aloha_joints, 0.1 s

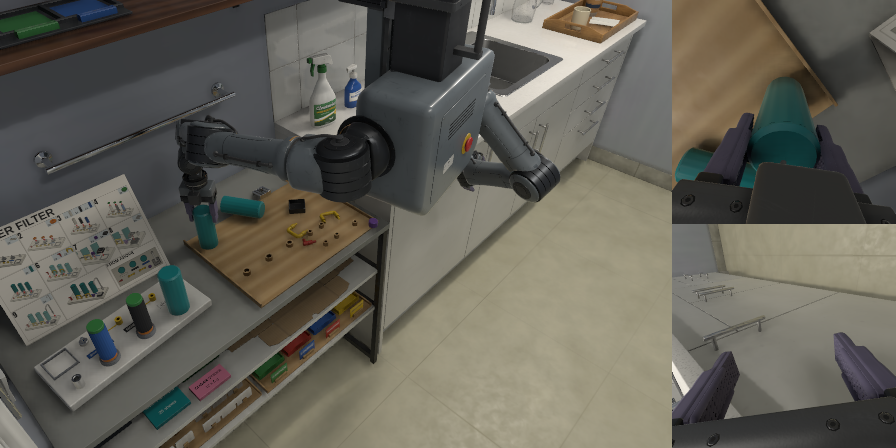R joints -55 -3 29 118 34 -48 -47, 19 -593 66, -4 -71 -70, -2 70 -71, 94. L joints 83 7 -118 48 -64 13 -105, 608 129 116, 0 0 -100, 88 48 0, 59. Torso joints 507. Base. Camera -387 925 1118, 41 -64 -65, -84 -54 0
[1.450, 0.115, -2.053, 0.830, -1.114, 0.233, -1.841, 0.63, -0.965, -0.057, 0.509, 2.061, 0.594, -0.835, -0.814, 1.00, 0.507, 0.000, 0.000, 0.000]

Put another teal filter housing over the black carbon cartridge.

[1.450, 0.115, -2.053, 0.830, -1.114, 0.233, -1.841, 0.57, -0.965, -0.057, 0.509, 2.061, 0.594, -0.834, -0.813, 1.00, 0.507, 0.000, 0.000, 0.000]
